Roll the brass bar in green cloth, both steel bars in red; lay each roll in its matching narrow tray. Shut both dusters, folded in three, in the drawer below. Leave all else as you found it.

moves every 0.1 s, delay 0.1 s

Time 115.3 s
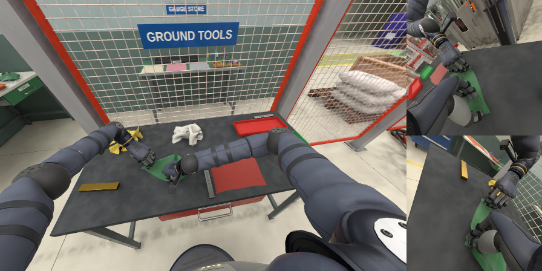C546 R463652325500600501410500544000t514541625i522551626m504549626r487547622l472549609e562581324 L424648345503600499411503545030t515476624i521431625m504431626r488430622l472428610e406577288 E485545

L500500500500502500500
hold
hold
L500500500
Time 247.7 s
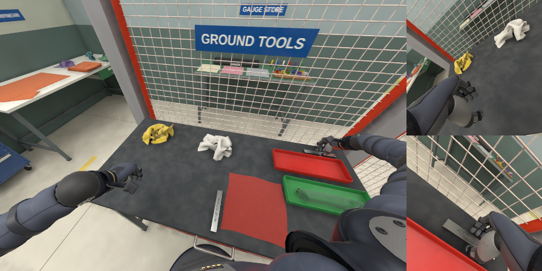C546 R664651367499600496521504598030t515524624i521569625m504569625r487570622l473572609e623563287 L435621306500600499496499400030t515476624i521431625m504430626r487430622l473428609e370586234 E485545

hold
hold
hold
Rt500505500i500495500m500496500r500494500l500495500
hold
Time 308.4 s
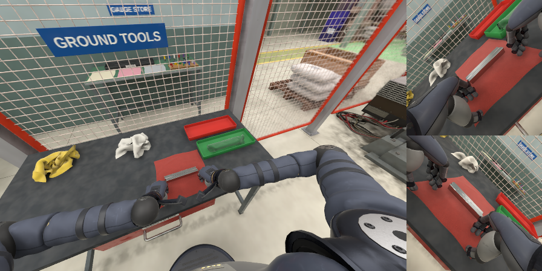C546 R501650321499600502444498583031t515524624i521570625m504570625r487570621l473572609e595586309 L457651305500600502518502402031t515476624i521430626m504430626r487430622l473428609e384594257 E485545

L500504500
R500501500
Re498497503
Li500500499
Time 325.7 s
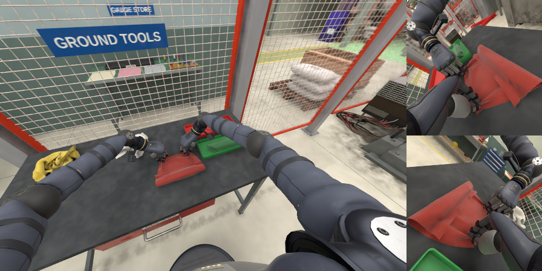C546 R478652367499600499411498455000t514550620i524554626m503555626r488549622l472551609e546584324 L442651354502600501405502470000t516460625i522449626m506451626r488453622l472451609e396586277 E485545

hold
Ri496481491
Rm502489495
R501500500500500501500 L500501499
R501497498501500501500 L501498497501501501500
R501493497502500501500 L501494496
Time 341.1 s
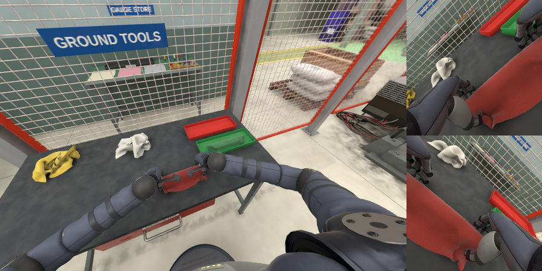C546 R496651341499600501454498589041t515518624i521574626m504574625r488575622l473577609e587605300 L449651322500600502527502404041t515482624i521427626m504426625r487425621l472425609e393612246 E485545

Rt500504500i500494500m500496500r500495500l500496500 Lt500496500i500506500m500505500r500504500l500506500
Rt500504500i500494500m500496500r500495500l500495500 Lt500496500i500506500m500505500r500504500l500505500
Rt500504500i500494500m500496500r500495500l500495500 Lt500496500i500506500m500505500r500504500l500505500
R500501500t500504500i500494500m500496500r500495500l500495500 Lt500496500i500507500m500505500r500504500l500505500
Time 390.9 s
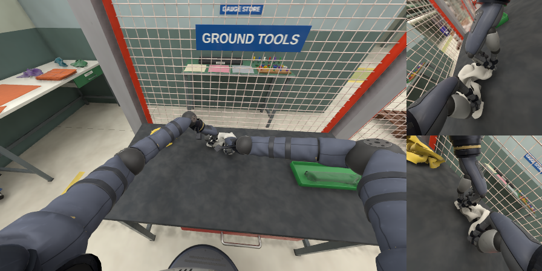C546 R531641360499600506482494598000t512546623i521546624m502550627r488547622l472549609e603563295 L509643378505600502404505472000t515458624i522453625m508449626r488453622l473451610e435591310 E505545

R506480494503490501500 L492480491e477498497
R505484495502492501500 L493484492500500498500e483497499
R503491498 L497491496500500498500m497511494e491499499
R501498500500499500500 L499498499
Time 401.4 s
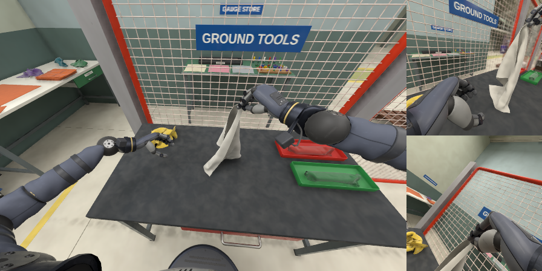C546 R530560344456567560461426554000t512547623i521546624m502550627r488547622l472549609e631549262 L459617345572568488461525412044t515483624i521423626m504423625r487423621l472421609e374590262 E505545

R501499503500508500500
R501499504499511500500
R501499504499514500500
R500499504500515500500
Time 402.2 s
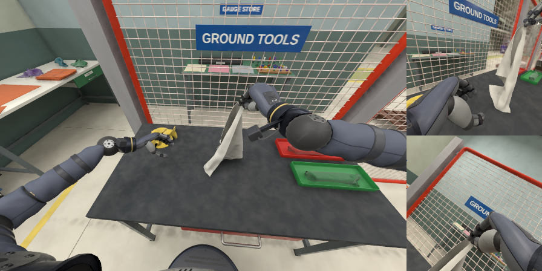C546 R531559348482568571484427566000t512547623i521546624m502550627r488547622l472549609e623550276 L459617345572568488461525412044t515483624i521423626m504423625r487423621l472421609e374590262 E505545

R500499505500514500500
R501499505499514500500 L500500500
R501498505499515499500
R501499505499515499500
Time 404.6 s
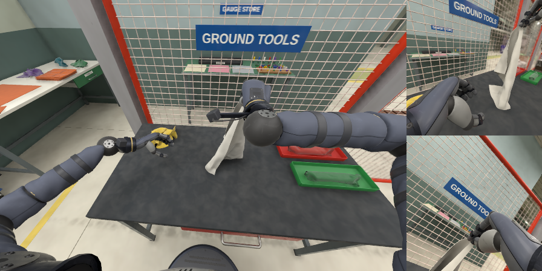C546 R534558352513569571512428568000t512547623i521546624m502550627r488547622l472549609e606546294 L459617345572568488461525412044t515483624i521423626m504423625r487423621l472421609e374590262 E505545

hold
hold
hold
hold
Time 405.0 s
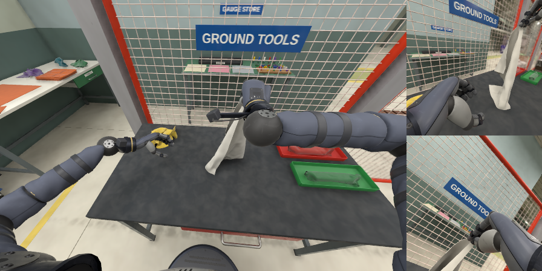C546 R534558352513569571512428568000t512547623i521546624m502550627r488547622l472549609e606546294 L459617345572568488461525412044t515483624i521423626m504423625r487423621l472421609e374590262 E505545

hold
hold
hold
hold
hold
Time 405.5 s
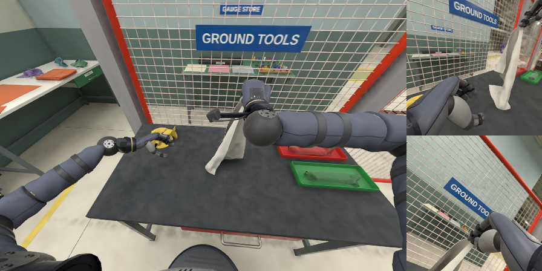C546 R534558352513569571512428568000t512547623i521546624m502550627r488547622l472549609e606546294 L459617345572568488461525412044t515483624i521423626m504423625r487423621l472421609e374590262 E505545

hold
hold
hold
hold
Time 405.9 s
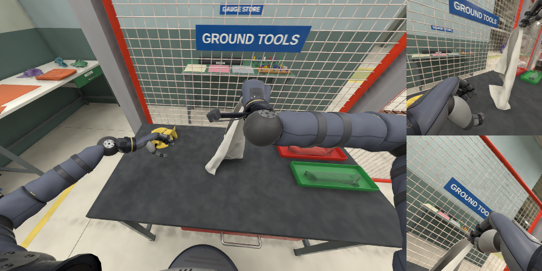C546 R534558352513569571512428568000t512547623i521546624m502550627r488547622l472549609e606546294 L459617345572568488461525412044t515483624i521423626m504423625r487423621l472421609e374590262 E505545

hold
hold
hold
hold
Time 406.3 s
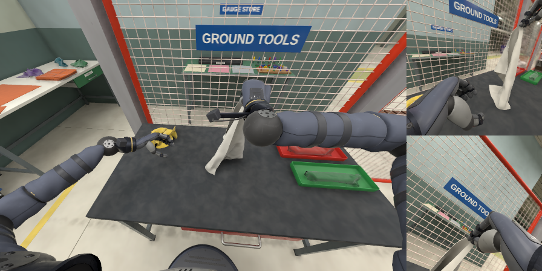C546 R534558352513569571512428568000t512547623i521546624m502550627r488547622l472549609e606546294 L459617345572568488461525412044t515483624i521423626m504423625r487423621l472421609e374590262 E505545

hold
hold
hold
R507508499498500501500
R515517498495500501500
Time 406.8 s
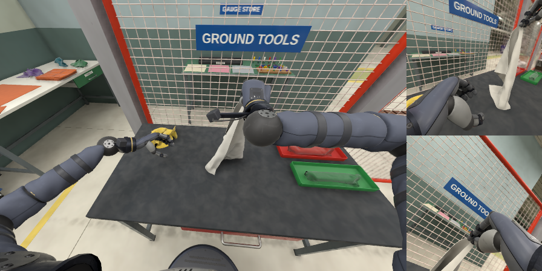C546 R535560352512570571512428569000t512547623i521546624m502550627r488547622l472549609e607547293 L459617345572568488461525412044t515483624i521423626m504423625r487423621l472421609e374590262 E505545

R522523496494500501500
R525527494494500501500
R525530493493500501500e523509478
R524530493493500501500
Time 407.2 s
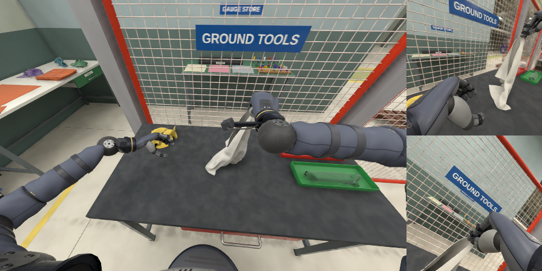C546 R545572350511577563513436575000t512547623i521546624m502550627r488547622l472549609e616552284 L459617345572568488461525411044t515483624i521423626m504423625r487423621l472421609e374590262 E505545

R523529492493501502500
R523529491493501502500
R522530490493501501500
R521531488493502501500
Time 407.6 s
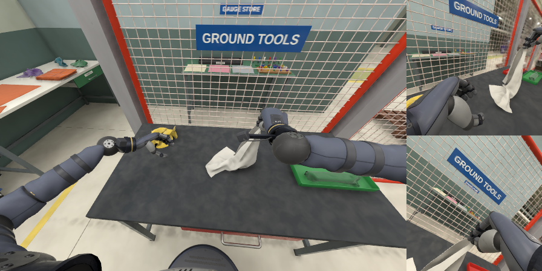C546 R555585346510583555515444582000t512547623i521546624m502550627r488547622l472549609e624557274 L459617345572568488461525412044t515483624i521423626m504423625r487423621l472421609e374590262 E505545

R520531487493503501500e512504481
R520530486493503501500
R519529486493502502500
R519530485493502502500
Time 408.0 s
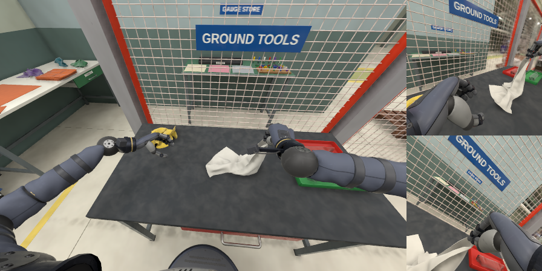C546 R564599339510589545520454586000t512548623i521546624m502550627r488547622l472549609e629559265 L459617345572568488461525412044t515483624i521423626m504423625r487423621l472421609e374590262 E505545

R519530485493502501500
R519529486494503501500
R518528486494503502500
R518528485493503502500
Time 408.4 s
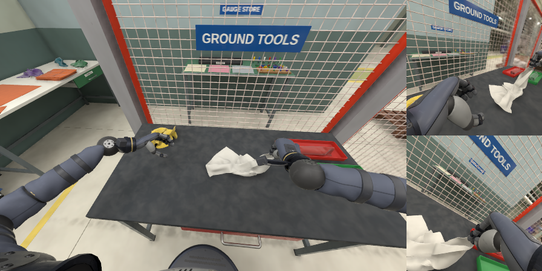C546 R572613332509593536524463590000t512548623i521546624m502550627r488547622l472549609e633562256 L459617345572568488461525412044t515483624i521423626m504423625r487423621l472421609e374590262 E505545

R518528485494503502500
R517527485494503502500
R516526485494504502500
R515525485494504502500
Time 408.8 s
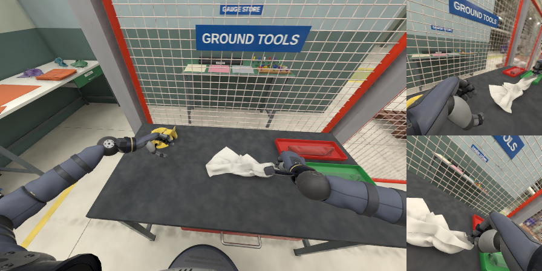C546 R579624326508596528529471591000t512548623i521546624m502550627r488547622l472549609e634562250 L459617345572568488461525412044t515483624i521423626m504423625r487423621l472421609e374590262 E505545

R515523485494503502500
R514521485494503501500e503497490
R513519485495503501500e503496491
R512518486495504502500
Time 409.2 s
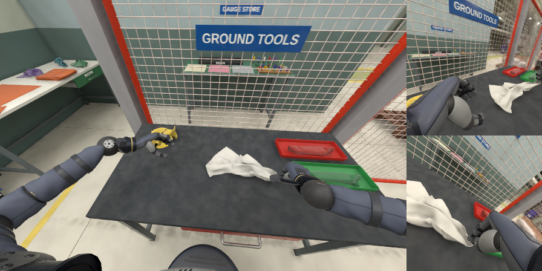C546 R586635318507598518535481592000t512548623i521546624m502550627r488547622l472549609e636562244 L459617345572568488461525412044t515483624i521423626m504423625r487423621l472421609e374590262 E505545

R511517486495504502500
R511516485496503502500
R510515485496503502500
R510513486496504501500
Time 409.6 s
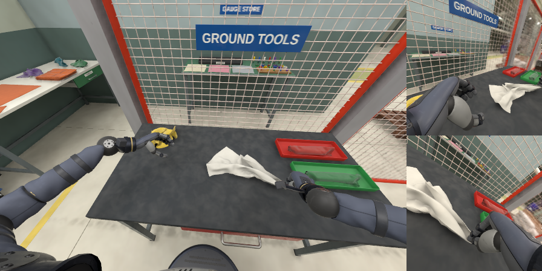C546 R591642311505599511540488591000t512548623i521546624m502550627r488547622l472549609e637561239 L459617345572568488461525412044t515483624i521423626m504423625r487423621l472421609e374590262 E505545

R507510489496503501500
R505507492497502501500
hold
hold
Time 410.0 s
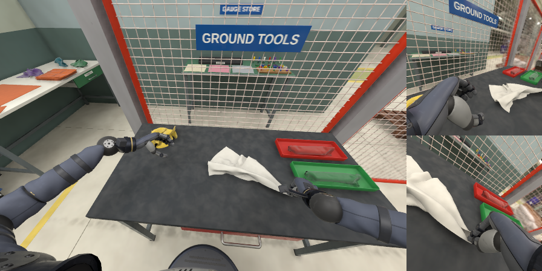C546 R593645308504600506544493590000t512548623i521546624m502550627r488547622l472549609e637561238 L459617345572568488461525412044t515483624i521423626m504423625r487423621l472421609e374590262 E505545

hold
R500500500
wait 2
R501502499
R501504499
R502505499
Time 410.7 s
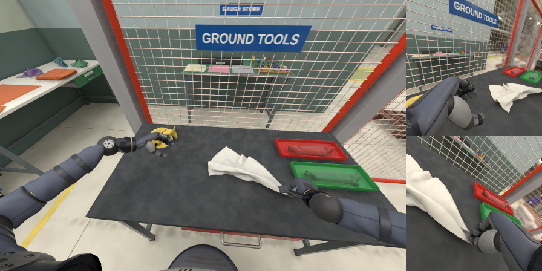C546 R593646308504600507543492590000t512548622i521546624m502550627r488547622l472549609e637561238 L459617345572568488461525412044t515483624i521423626m504423625r487423621l472421609e374590262 E505545

R503506499
R502505499
R501504499
hold
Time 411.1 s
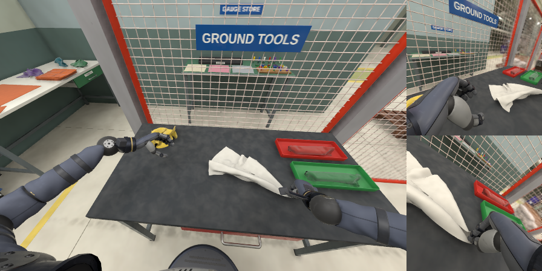C546 R594648307504600506543493590000t512548623i521546624m502550627r488547622l472549609e637562238 L459617345572568488461525412044t515483624i521423626m504423625r487423621l472421609e374590262 E505545

hold
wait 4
R502500499t507526486i498486493m503489493r500502500l499501500
R504499498t505508495i499500499m502501496r499508501l497509501
R505499498t503484502i501516501m501515498r499518501l498517501
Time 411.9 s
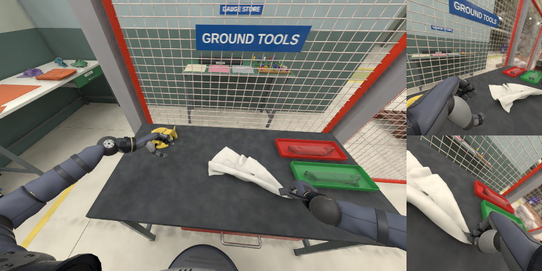C546 R595649307504600507543493590000t512548623i521547624m503550627r488547622l472549609e637562237 L459617345572568488461525412044t515483624i521423626m504423625r487423621l472421609e374590262 E505545

R505499498t503479502i500520501m500519498r500521501l500521500
R504498499t503471503i501520501m500518499r501514499
R503497499t501482501i499513500m500510500r501509499
R503496500t500492500m500503500l501504500
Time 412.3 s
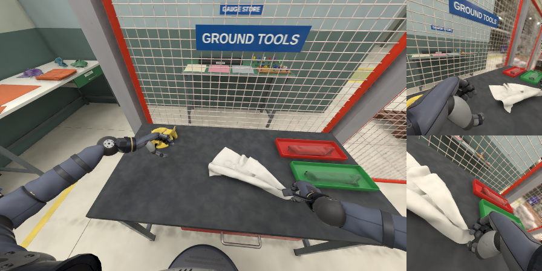C546 R597648306504600507543493590029t516526624i522568626m504571625r488568622l471571609e637560235 L459617345572568488461525412044t515483624i521423626m504423625r487423621l472421609e374590262 E505545

R503495500
R502491501m500499500l501502500
R501488502
R501489503
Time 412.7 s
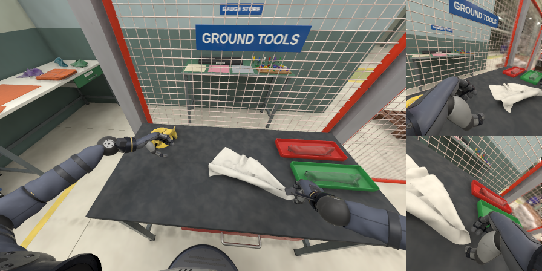C546 R598645306504600507543493590035t516522624i521571625m504572625r488571622l472574609e638559233 L459617345572568488461525412044t515483624i521423626m504423625r487423621l472421609e374590262 E505545

R501491502
R500495501
hold
hold
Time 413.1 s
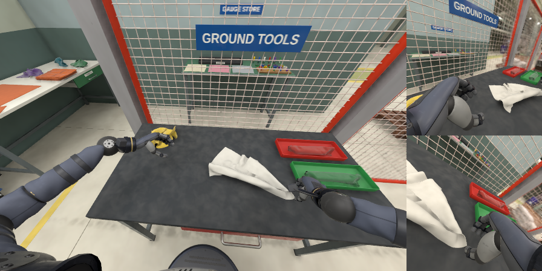C546 R598642307504600506543493590035t516522624i521571625m504571625r488571622l473574609e638558232 L459617345572568488461525412044t515483624i521423626m504423625r487423621l472421609e374590262 E505545

hold
R494493507500495500500 L507501499501500503500t500497500i500502500m500501500r500503500l500503500
R488485515501490500500 L514502498501501506500t501488498i500507499m500504499
R483481521501487500500 L519503497501501508500t500496500i500503500m500502500
R479481524500484500500 L523504496502502509500t501487498i500508499m500505499
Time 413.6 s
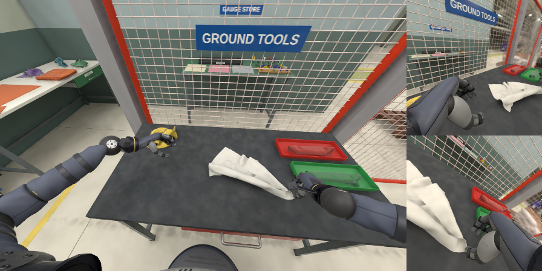C546 R595637312503600508534492594035t516522624i521571625m504571625r488571622l473574609e638558234 L463618345568573488459524412035t516477623i521427625m504425625r487426621l472424609e375589265 E505545

R477483526501483500500 L524505497503502509500t499505501i500498500m500501500
R476487527501483500500 L524505497503501510500i500498500
R475492529500483500500e496500528 L524506496503501510500
R473497531500484500500e494501533 L524506496503502510500
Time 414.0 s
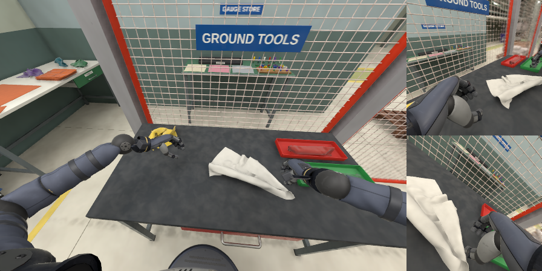C546 R584631323501600508509491599035t516522624i521571625m504571625r488571622l473574609e636558243 L473621343556582490453521414036t515478624i521427625m504427625r487426621l472424609e379591272 E505545

R471499533500484500500 L524507496504502510500
R469501534500484501500 L524509497504501511500
R469501535500484500500 L525509496504501511500
R468501534500484500500 L525509496505502510500
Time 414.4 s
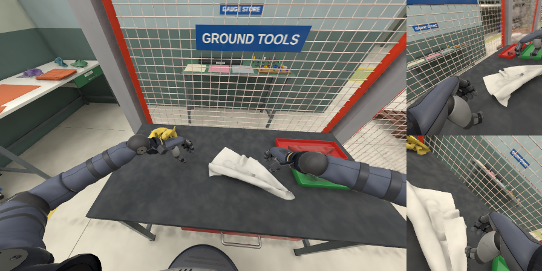C546 R572631336499600508487492599035t516522624i521571625m504571625r488571622l473574609e633560256 L482624342543590493449518416038t515480624i521427625m504427625r487426621l472424609e385595277 E505545

R468501533500484500500 L524510496505502510500
R469501532500484500500 L523510496504501510500
R471501528500485500500e479494534 L522510496504501510500e522508515
R474502525500486500500 L521509496504502509500
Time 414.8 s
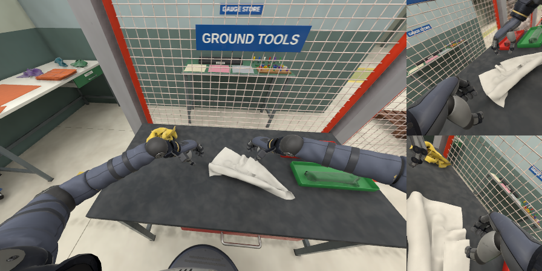C546 R556631353497600507460493591035t516522624i521571625m504571625r488571622l473574609e622559277 L494629340527596499444514419038t515480624i521427625m504427625r487426621l472424609e398601285 E505545

R475505523500488500500 L520509496503502508500
R476509520499490500500 L519510497502501507500
R477513518499491499500 L518510497502501506500
R478516518499491499500 L517510497502501506500
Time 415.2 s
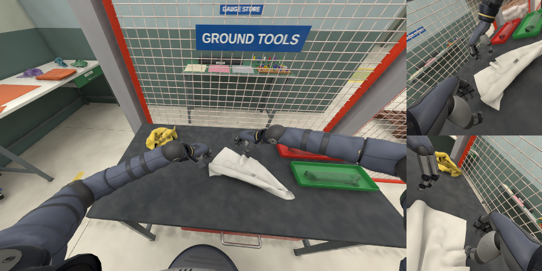C546 R546634362497600505446494584035t516522624i521571625m504571625r488571622l473574609e614559286 L501633339516599502441511420038t515480624i521427625m504427625r487426621l472424609e405604289 E505545

R479518516499491499500 L517510496501501506500
R481519514500491499500 L516509497501501506500
R485517511500492500500 L513508497502501505500
R490513507500494500500 L509506498502501503500
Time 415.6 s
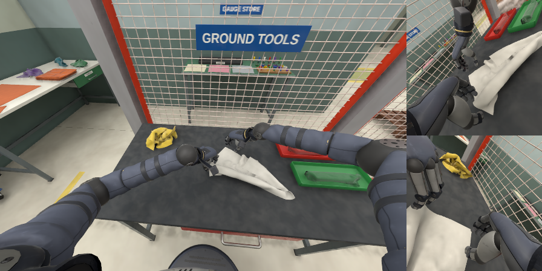C546 R536643369498600502433497574035t516522624i521571625m504571625r488571622l473574609e601566296 L509638338506600504438507422038t515480624i521427625m504427625r487426621l472424609e416607293 E505545

R495507503 L504503498
hold
hold
hold
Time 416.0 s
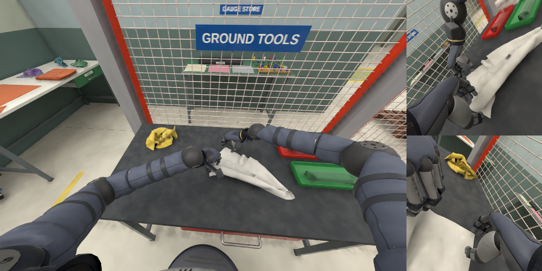C546 R534645371498600502430497572035t516522624i521571625m504571625r488571622l473574609e599567296 L511639337504600505438507422038t515480624i521427625m504427625r487426621l472424609e417607293 E505545

R500501500 L503504501500503500500t500497500i500503500m500502500r500502500l500502500
R500502500 L505509502500506500500t501493499m500501500
R501503500 L505512502500509500500t500498500i500502500m500502500l500502500
R501503500 L505513502501510499500t501493499i500503500r500504500l500505500
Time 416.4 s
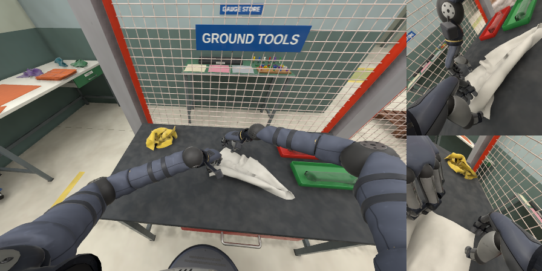C546 R534646371498600502430497572035t516522624i521571625m504571625r488571622l473574609e599568296 L512642338505600505433507426032t515476624i521429625m504428625r488428621l472426609e417607293 E505545

R500504500 L503512502501508499500t500502500i500499500m500499500r500501500l500502500
R499505499 L502511501500505500500i500499500m500500501l501500500
R500506499e498500501 L501510501i500499500l500498500
R501506500 L501509500499501501500t500502501m500501500
